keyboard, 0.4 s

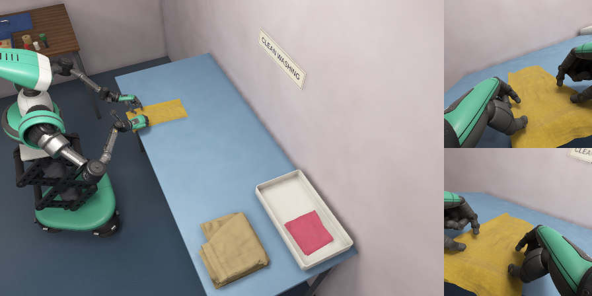R -442 1496 1417, 14 85 52, 84 -38 39, 18, tips 15 24 125, 15 69 125, 6 44 74, -10 41 66, -22 40 59. L -492 1496 1524, 49 84 -22, -84 38 -39, 17, tips 15 -24 124, 15 -69 126, 6 -43 75, -10 -40 66, -21 -39 59. Base. Camera 2320, 2 77 63, 100 -2 0

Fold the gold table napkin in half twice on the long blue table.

R> a4 s1 z2 thumb -1 1 -1 L> a4 f1 s1 z6
